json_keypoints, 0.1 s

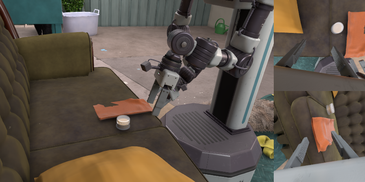R 332 -21 425, 87 30 -39, 41 0 91, 73. L 452 190 543, 30 -1 -96, -28 -96 -8, 83. Camera 781 780 926, -37 -82 -44, -92 38 7
{"right": {"points": [227.2, -56.8, 472.7, 312.6, -21.4, 383.2, 350.8, -21.2, 467.8]}, "left": {"points": [416.7, 190.7, 657.7, 437.6, 140.1, 539.1, 466.7, 238.9, 547.1]}}

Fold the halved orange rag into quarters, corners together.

{"right": {"points": [246.2, -57.0, 471.2, 331.2, -21.4, 381.4, 369.7, -21.1, 466.0]}, "left": {"points": [416.4, 190.5, 657.8, 437.3, 139.9, 539.1, 466.5, 238.7, 547.1]}}
